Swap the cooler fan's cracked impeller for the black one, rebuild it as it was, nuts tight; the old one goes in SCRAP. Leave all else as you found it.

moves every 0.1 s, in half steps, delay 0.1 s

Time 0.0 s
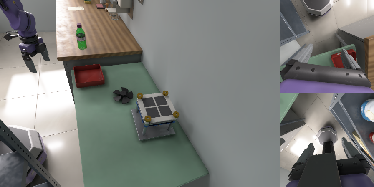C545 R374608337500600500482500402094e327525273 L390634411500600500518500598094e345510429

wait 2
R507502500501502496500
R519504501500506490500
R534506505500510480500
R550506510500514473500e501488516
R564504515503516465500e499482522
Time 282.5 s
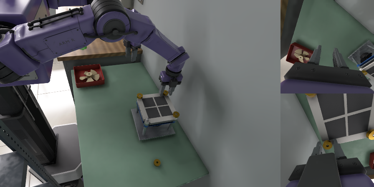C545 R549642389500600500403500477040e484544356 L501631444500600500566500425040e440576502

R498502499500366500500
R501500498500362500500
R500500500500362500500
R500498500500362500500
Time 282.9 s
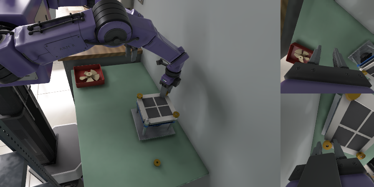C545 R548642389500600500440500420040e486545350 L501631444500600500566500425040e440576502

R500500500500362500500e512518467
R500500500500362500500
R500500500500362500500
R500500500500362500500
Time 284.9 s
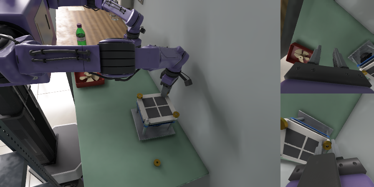C545 R549642389500600500558500582027e491559334 L501631444500600500566500425040e440576502

hold
hold
R500500500500544500500
R500500500501588498500e500488507
R500500500501622498500
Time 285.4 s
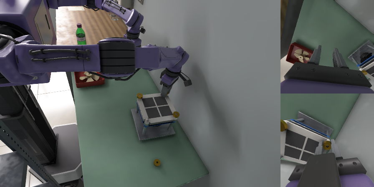C545 R549642389500600500566500575027e491558334 L501631444500600500566500425040e440576502

R500500500501634498500
R500500500501636498500
R500500500501638498500e496478519
R500500500500638500500
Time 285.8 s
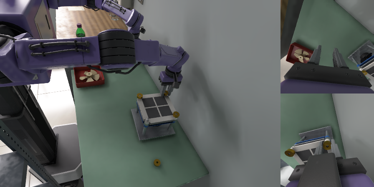C545 R549642389500600500599500511027e491555337 L501631444500600500566500425040e440576502

R500500500500640500500
R500500500500640500500
R500500500500640500500e492478524
R500500500500638500500
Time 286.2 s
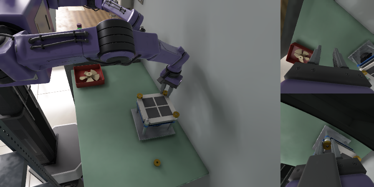C545 R549642389500600500578500437027e490552341 L501631444500600500566500425040e440576502

R500500500498638499500
R500500500500638500500
R500500500500638500500e491484526
R500500500498638499500
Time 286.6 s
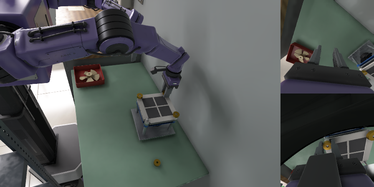C545 R549642389499600500510500401027e488548345 L501631444500600500566500425040e440576502

R500500500500638500500
R500500500500640500500
R500500500500640500500
R499500502500640500500e489490529
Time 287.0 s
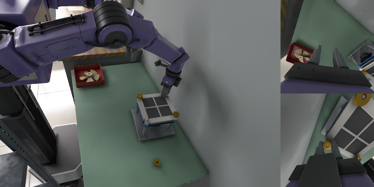C545 R549642389499600500445500416027e487546350 L501631444500600500566500425040e440576502

R500500500500632500500
R500498500500594500500
R500498500500552500513
hold
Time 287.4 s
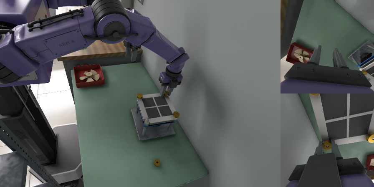C545 R549642389499600501402500479032e485544354 L501631444500600500566500425040e440576502

R500500500
hold
R500500500500492500500
R500500500500456500500
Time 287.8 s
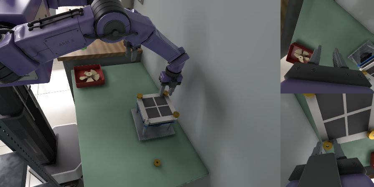C545 R549642389500600501401500483040e485544355 L501631444500600500566500425040e440576502

R500500500500414500500
R498500499498382499500
R498500499498366499500
R498500499500362500500e514514463
